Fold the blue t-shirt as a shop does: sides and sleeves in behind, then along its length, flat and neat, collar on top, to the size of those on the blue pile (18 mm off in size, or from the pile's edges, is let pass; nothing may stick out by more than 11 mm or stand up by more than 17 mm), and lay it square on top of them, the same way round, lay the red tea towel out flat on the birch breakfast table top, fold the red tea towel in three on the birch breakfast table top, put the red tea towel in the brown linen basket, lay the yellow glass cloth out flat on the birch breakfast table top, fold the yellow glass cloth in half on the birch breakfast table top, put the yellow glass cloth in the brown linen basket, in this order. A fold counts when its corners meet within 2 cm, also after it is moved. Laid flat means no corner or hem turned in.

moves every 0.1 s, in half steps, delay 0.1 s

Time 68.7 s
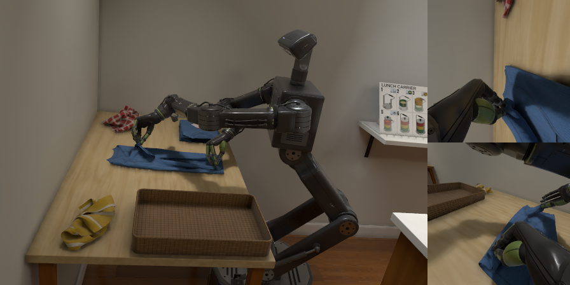C523 R528676611506587451407487465000t513546622i522549625m502549626r488547622l472549609e538649719 L445668624483574435595493468000t516462625i522449626m504452625r488453622l472451609e516618584

R504502514499488506500e550552521 L499518522489508494500
R502506516499488508500e544538524 L496522527489508494500
R502506514499488508500 L494526529489508494500e510522557
R502504512499490506500 L494526527489506494500e515526560
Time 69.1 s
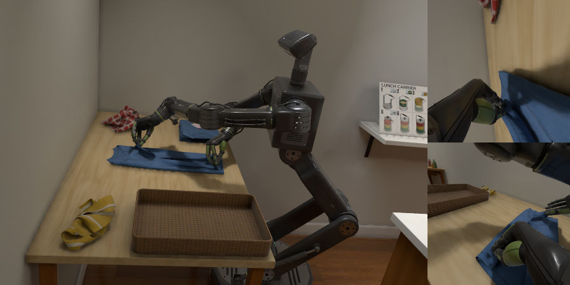C523 R528677614506587451411482457000t513546622i522549625m502549626r488547622l472549609e545655724 L443673630482569430592486463000t516462625i522449626m504452625r488453622l472451609e517620591

R501504510499492504500 L495526523491504495500
R503502508499494504500 L497518519494504499500
R503500504499496504500 L500510512496502501500
L501504504
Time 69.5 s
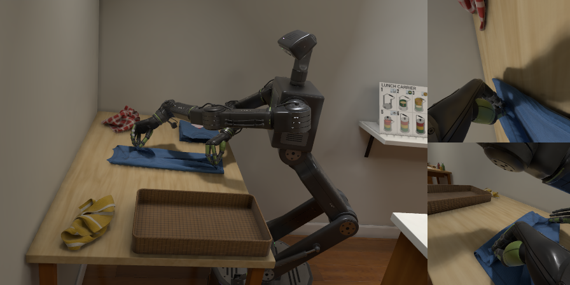C523 R528677616506587450414479453000t513546622i522549625m502549626r488547622l472549609e547654728 L442677634483565426590481462000t516462625i522449626m504452625r488453622l472451609e520624602

hold
hold
hold
hold
hold
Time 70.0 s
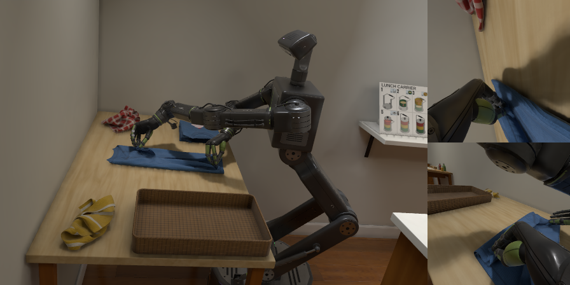C523 R528678617506586450415478452000t513546622i522549625m502549626r488547622l472549609e547654729 L442678635482564426590481462000t516462625i522449626m504452625r488453622l472451609e521624604

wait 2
R502498498
Rt505521490i497486494m503492496r500502500l500502500 Lt503469486i497517492m500505497r500498500l500498500
Rt503505497i499498498m502502498r499506500l499508501 Lt501486493i499504497m500495499r499490501l499493501
Rt501485502i500513501m502518502r499518500l500518500 Lt499506499i499488500m500483502r500485501l499483501
Rt500478502i499515500m501516499r500519500l500521500 Lt498514500i498484500m500485501r500484500l500480500
Ri499515501m501512500r501515500l501514499 Lt499517501i498484500m500486500l501486499
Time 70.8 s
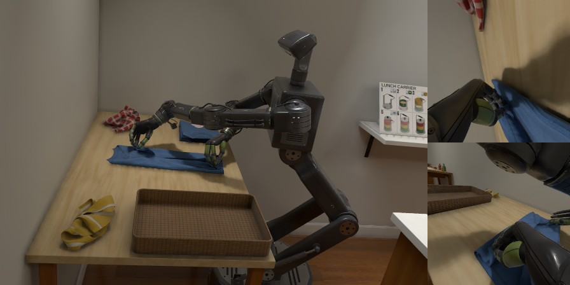C523 R528678617506586450415478452000t514544622i523551625m504552625r487553622l471557610e547654729 L442678635482564426590481462000t515460624i522446626m504446624r487445622l471444610e521624604

Rt500489501i499511500m500507499r501508500 Lt500511500m500492499r500492499
Lt500504500i500497500m500495500r500495500l501498500
hold
Lt500499500l500499500
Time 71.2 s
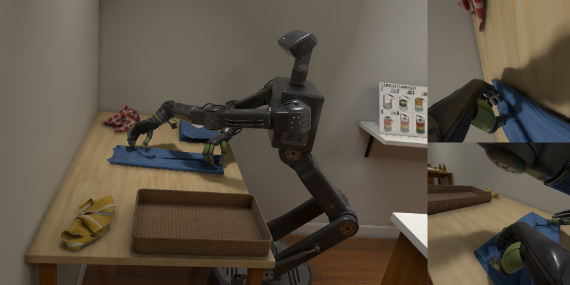C523 R528678617506586450415478452028t515525624i522568626m504568626r488569622l472571609e547654729 L442678635482564426590481462030t515476624i521431626m504432625r487432622l472430609e521624604

Rt500501500
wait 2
R502498500 L502498500
R503498504 L503498504
R501498508 L501498508
R502496514 L501496510
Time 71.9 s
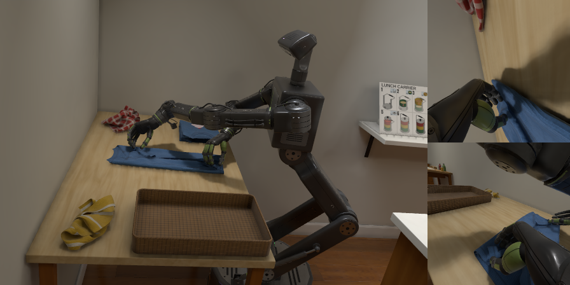C523 R528678617506586450415478452028t515525625i521568626m504568626r488569622l472571609e547654729 L442678635482564426590481462029t515475624i521432626m504431625r487431622l472429609e521624605

R501494518 L502492514
R501490520 L502488514
R501482520504500499500 L502482514506498499500
R501472518512498500500 L502472512518496497500
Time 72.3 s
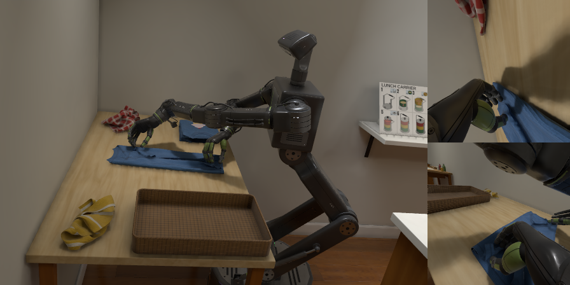C523 R528677621506586450415478452028t515525625i521568626m504568626r488569622l472571609e548652733 L442677638482565426590481462029t515475624i521432626m504431625r487431622l472429609e522624609

R500462512516498502500 L499458508526494496500
R501450506519500503500 L498444502530494498500
R500440502521500503500 L502438500534494497500
R502436498521500503500 L501436494534494497500
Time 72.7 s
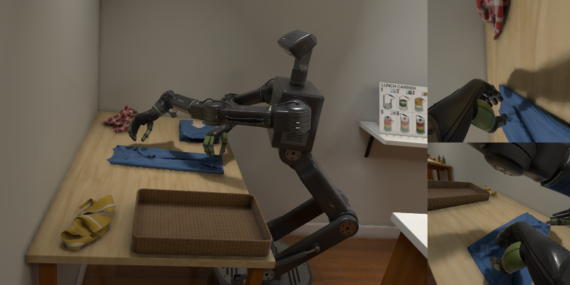C523 R528671624505590457415481450028t515525625i521568626m504568626r488569622l472571609e542644732 L442671641486574434591484462029t515475624i521432626m504431625r487431622l472429609e520619604

R503444493518500501500 L501442492532496495500e485470452
R503454490518500501500 L501452490530496496500e489474453
R503468490514500502500 L503466492522496497500e493482467
hold
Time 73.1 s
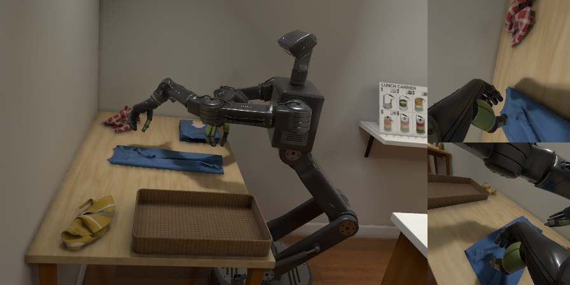C523 R528658624503596472416488448028t515525625i521568626m504568626r488569622l472571609e532634724 L442658641491589456592491463029t515475624i521432626m504431625r487431622l472429609e516614592

L502496500502500500500
hold
hold
L504498497
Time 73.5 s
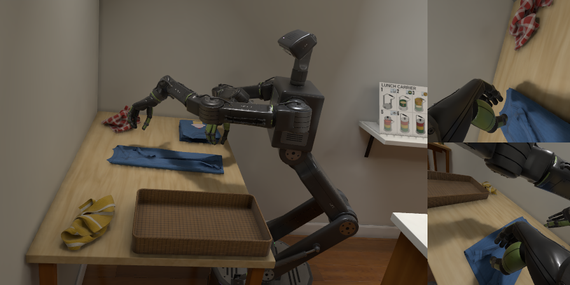C523 R528656624503597475416489447028t515525625i521568626m504568626r488569622l472571609e530632721 L442657641492591460593492463029t515475624i521432626m504431625r487431622l472429609e516613590

R502498498t500506500i500494500m500494500r500494500l500495500 L503498495
R501500494502494502500 L504500489504506497500
R503504492503490504500i500494500m500494500r500494500l500495500 L508502483505514495500
R504506485505484505500t501504499i499497499m500498499r500497500l500497500 L512504472507520493500
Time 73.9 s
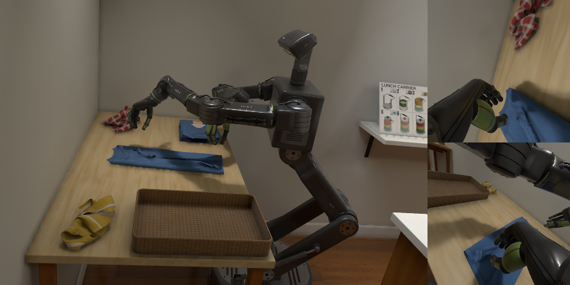C523 R528656624503597475416489447023t515528625i522566626m504566626r488567622l472568609e530632721 L442657640492591460592492462029t515475624i521432626m504431625r487431622l472429609e516613589

R504510483507480505500t501511497i499494498m500497499 L513506468511526490500
R503510481507478505500t500503499i500497499m500498499 L515508465511528490500
R504510483505478505500t501507498i500496499m500497499 L515508465511528492500
R504510485505478505500t501510497i500495499m500497499 L515508467511528492500
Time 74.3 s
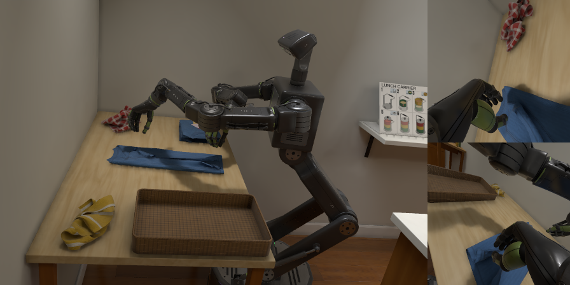C523 R528658621502598480424489436009t516536623i521559624m504561625r488562622l472564609e529631720 L444658635491594467584489447029t515475624i521432626m504431625r487431622l472429609e516616576

R504512485507478505500t501509497 L514508470511530492500
R504512485507478505500t499492502i500504501m500502501 L514510472511530492500
R504512485507478505500i500506502 L512512470509530493500
R504514487507478503500t499490503 L512512472509530493500
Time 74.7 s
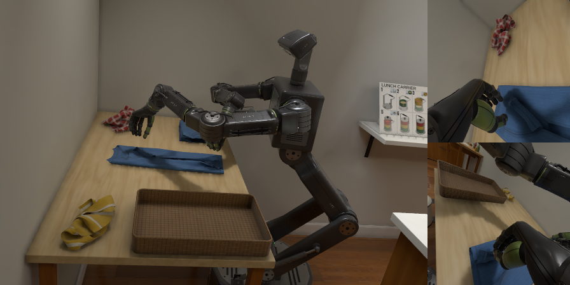C523 R529661618502599485436489424000t516544621i521555624m504558624r488562622l472564609e528629718 L447661628491597477570490430029t515475624i521432626m504431625r487431622l472429609e518620565

R504512487507478503500 L512512474509530495500
R504512487507478503500 L514514474509530495500
R504514487507478503500 L513514476508530497500
R502514488507480503500 L513514478508530497500
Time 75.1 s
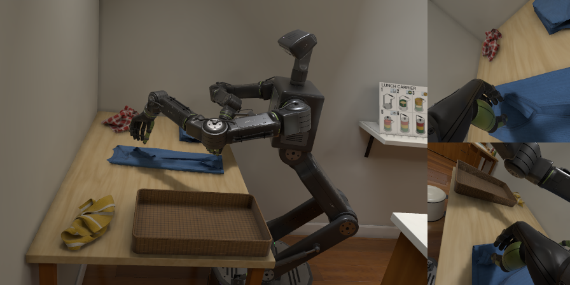C523 R529664615501600490449492414013t515533624i521561626m504561625r488562622l472564609e526628716 L449664623491599486552492415029t515475624i521432626m504431625r487431622l472429609e520624558

R502514488507478503500 L511514478508530497500
R503514490508478501500 L511516478508532497500
R504514489508478501500 L511516480508532497500
R505516491506478501500 L512516482508530497500
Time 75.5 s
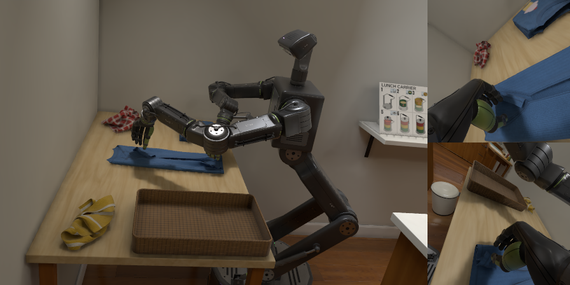C523 R529668612500600497466497406014t515533624i521561626m504561625r488562622l472564609e525626712 L451668617491599495529497404029t515475624i521432626m504431625r487431622l472429609e522627556

R503516492506480501500 L510516484508530499500
R503512492506482501500 L508514487506528499500
R503510493506484501500 L506512489504524499500
R504508497504488501500 L505508493504518499500
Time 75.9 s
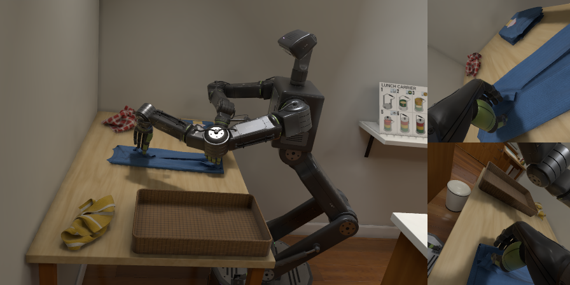C523 R530672610500600502481502402014t515533624i521561626m504561625r488562622l472564609e524625708 L453672614492600502507503400029t515475624i521432626m504431625r487431622l472429609e522630557

R502504498504492501500 L505504495502512500500
R502502500502496500500
hold
L502498502
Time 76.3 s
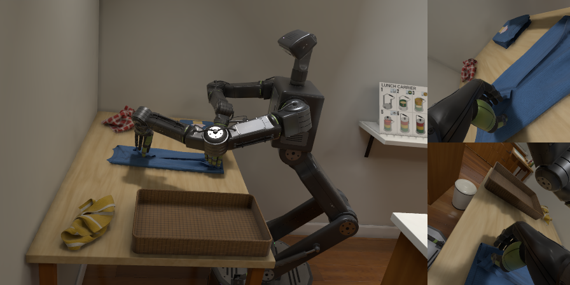C523 R530673609499600505487505401014t515533624i521561626m504561625r488562622l472564609e523624706 L453674613493600505498505400029t515475624i521432626m504431625r487431622l472429609e522630558

hold
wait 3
R503498504 L503498504
hold
hold
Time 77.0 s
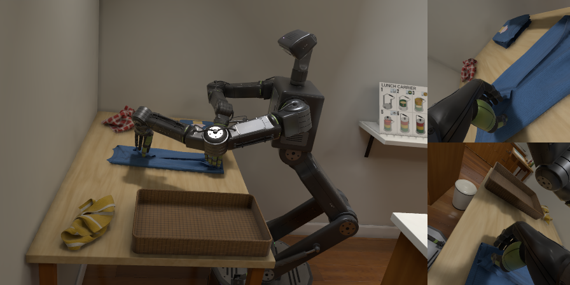C523 R530674610499600505487505401014t515533624i521561626m504561625r488562622l472564609e523624707 L453674613493600505498504400029t515475624i521432626m504431625r487431622l472429609e522630558

hold
R501510504 L502510500
R501520506 L502522500
R501526506 L502526502
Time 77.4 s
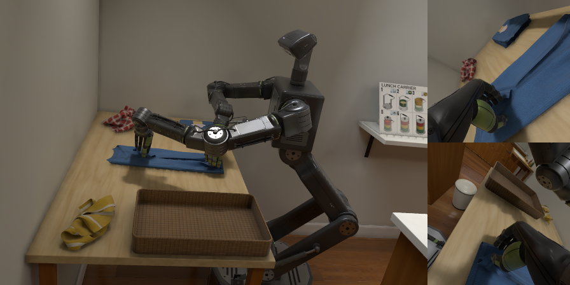C523 R530675610499600505487505401014t515533624i521561626m504561625r488562622l472564609e523625707 L453676613493600504498504400029t515475624i521432626m504431625r487431622l472429609e522630559

R503524504 L502522502
R502520502 L502520502
R502518502 L502518502
R502514502 L502512502e499500504
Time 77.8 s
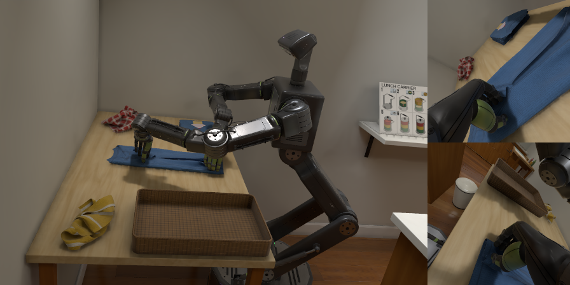C523 R530680611500600505487505401014t515533624i521561626m504561625r488562622l472564609e524628708 L453681613493600505498504400029t515475624i521432626m504431625r487431622l472429609e522633560

R502510502 L502508500e498498502
L502504500e498498502
Li500500499
hold
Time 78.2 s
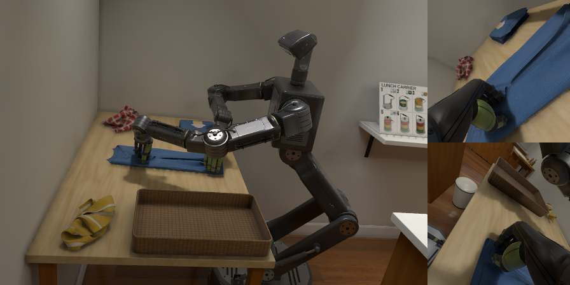C523 R530682611499600505487505401013t515533624i521561626m504561625r488562622l472564609e525629708 L453682613492600505498504400028t515474624i521432626m504431625r487431622l472429609e522633560

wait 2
Rm500501501 Lt501501500m500501500
Ri501500500
Rt501499501 Li499500501
Rt501496501i501504500m500505501r500503500l500503500 Lt501505501i499495501m500495500r500495500l500496500
R503502504t501482500i500518499m500519500r500515500l500515500 L502502502t501519500i499481500m500483500r500485500l500484500
R503504506t501465499i500529499m501529499r500522500l500525500 L503502506t501535499i499465498m500472500r500475500l500474497
R503504508t501462497i499534497m501530498r500519500l500520500 L503502508t501542496i500457495m500461498r501478501l499475494
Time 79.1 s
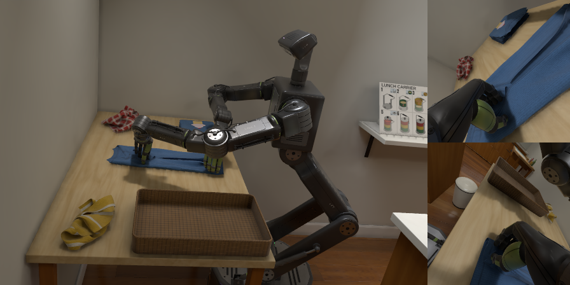C523 R530682611499600505487505401015t515532624i522562625m504562626r488564622l472566609e525629708 L453682613492600505498504400031t515476624i520430625m504430625r487429622l472427609e522633560

R503500508t500469496i499517499m501529497r500512500l501511499 L503502508t502536493i500466492m500462494r500483499l500484494
R503500508t500491498i500503500m501520497r500508499 L503502506t501524492i501486496m500472493r500488499l500493496
R503498508498500500500t500506501i500495502m500513498l501502499 L503498506t501510495i501506503m500489497r500491499
R503498508t501512502m499494502 L503496508t500502498i501510504m500509503
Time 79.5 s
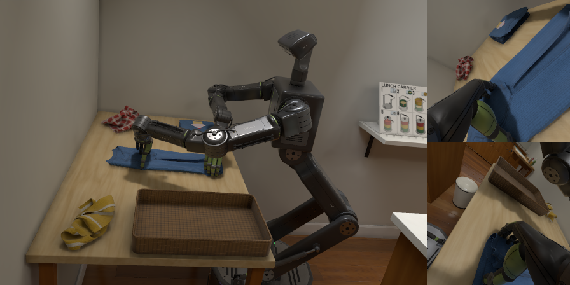C523 R530682612499600505487505401088t516493622i521594624m505596623r488585622l472588609e525629709 L453683614493600504498504400096t517518621i520386621m504387622r488403622l472401605e522633561

R503498508t501509502m499488503l500501500 L503496508t499491504m500515505
R503498508t499505501m499487503 L503496508t499487506i500505502m500514504r500499500
R503498508 L503498508t499488506
R503498508m500496501l500501500 L503498508t499493503i500502501
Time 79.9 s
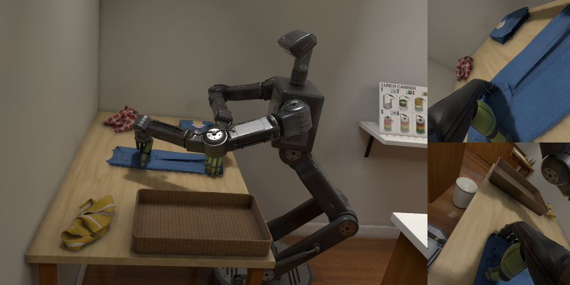C523 R530682614499600504487504401073t517503624i521590625m504593625r488589621l473591609e525629711 L454683616493600504498504400096t516517621i521395624m504393624r488396622l472401605e522633561

R503498508 L501498508t499495502
R501498508 L501498508
R501498508498500500500 L503498508
R503498508m500499500 L503498508t499497501
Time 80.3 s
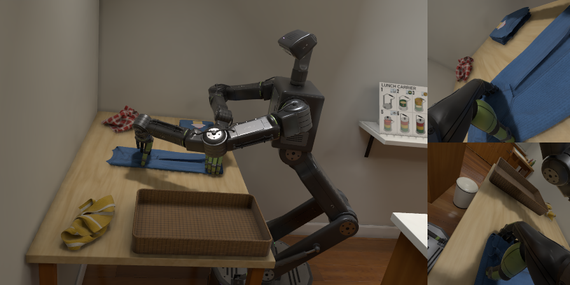C523 R530682615499600504487504401070t515504625i521590625m504589626r488590621l473591609e526629713 L453683617493600504498504400096t516511623i521397625m504396625r488396622l472401605e522633562

R503498508 L503500508
R503498508m500500499 L501498508
R503498508 L501498508
R501498506m500501500 L503498508
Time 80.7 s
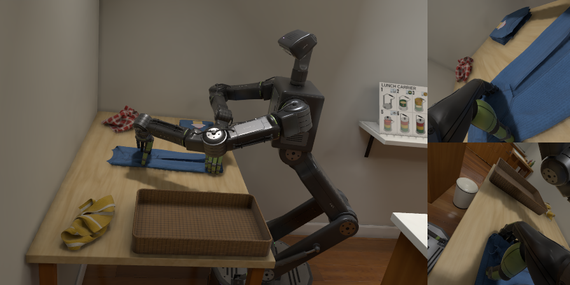C523 R531682616499600503487503401070t515505625i521590625m504589625r488590621l473590609e527629715 L454683619493600504498504400096t515509624i521397625m504396625r488396622l472401605e522633563

R501498506 L503498508t500499500i500499500
R503498506 L503498508
R503498504498500498500 L501498508
L501498508t500499500
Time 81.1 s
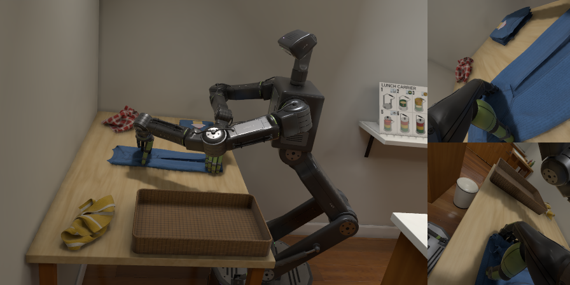C523 R531682617499600503487503401070t515505625i521590625m504590625r488590621l473590609e527629716 L454682620493600504498504400096t515509624i521397625m504396625r488396622l472401605e521633564

R502498500500500500500 L503498508
R502498500 L503498506t501500500i500498499
L503498504t502501500
R502492502 L503492504t500501500i500497499
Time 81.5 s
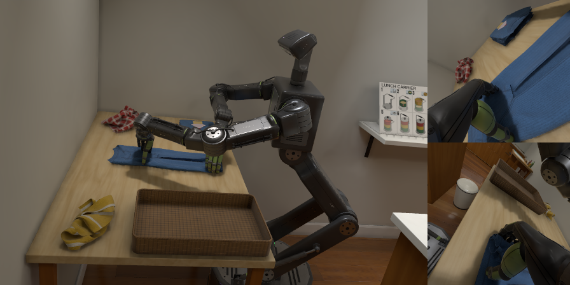C523 R531682618500600503487503401070t515505625i521590625m504590625r488590621l473590609e527629716 L454682621493600504498504400096t515509624i521398625m504396625r488396622l472401605e521633565

R502484502 L502484502
R502474502 L502472500
R502464500 L502462500i500499499
R502452500 L502452500
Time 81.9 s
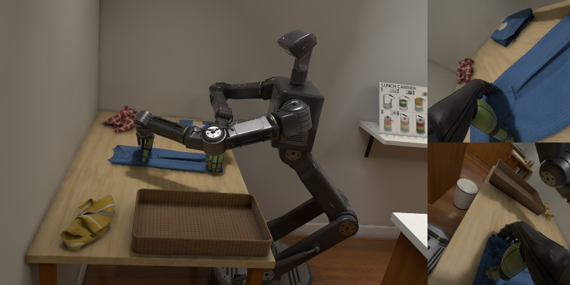C523 R531680618500600503487503401070t515505625i521590625m504590625r488590621l473590609e527627716 L454681622493600504498504400096t515510624i521397625m504396625r488396622l472400605e521632564

R502444500 L502444500
R500444500 L502444502
R502450500 L502448502
R502468502 L502466502
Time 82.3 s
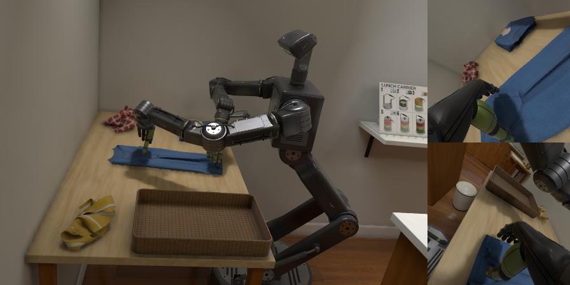C523 R531669618500600503487503401070t515505625i521589625m504590625r488590621l473590609e525621716 L454669622492600504498504400096t515510624i521401626m504396625r488396622l472400605e520628563

R502486500
hold
hold
hold
